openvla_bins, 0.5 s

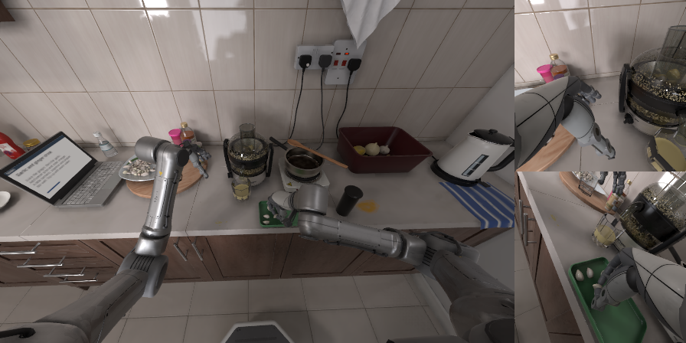R 75 172 670, 0 73 69, -60 -55 58, 0, tips 18 39 123, 19 63 124, 7 47 74, -11 45 66. L -208 -27 711, 49 56 67, 20 67 -71, 101, tips 9 7 134, 25 -110 136, 6 -110 136, -11 -110 132. Base. Head -3 43. Camera 598, 0 -73 -68

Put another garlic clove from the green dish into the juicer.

115 52 104 128 140 140 0 128 128 128 128 128 128 128 128 128 128 128 128 128 128 128 128 128 128 248 128 128 128 128 128 128 128 128 128 128 128 128 128 128 128 128 128
